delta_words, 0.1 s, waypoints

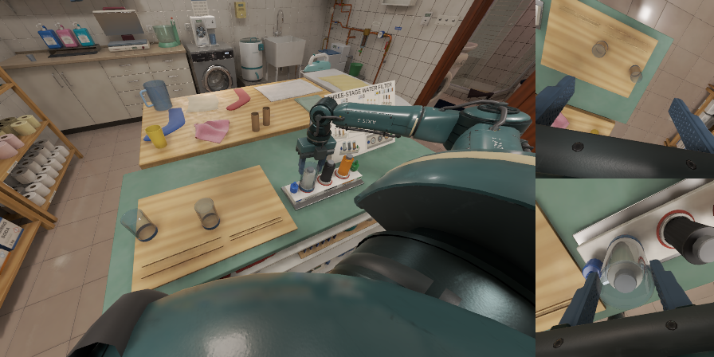R 148 433 467, -1 100 1, 98 1 22, 57. L -242 -5 222, 0 100 0, -82 0 -57, 110. Base. Head -34 46. Camera 565, 0 72 70, 100 0 0

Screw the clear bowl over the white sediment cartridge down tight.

R left 2 up 2 near 2 tipnear 1 cw 26 close 6 L down 1 near 1 tipaway 0 B500501500 E501499
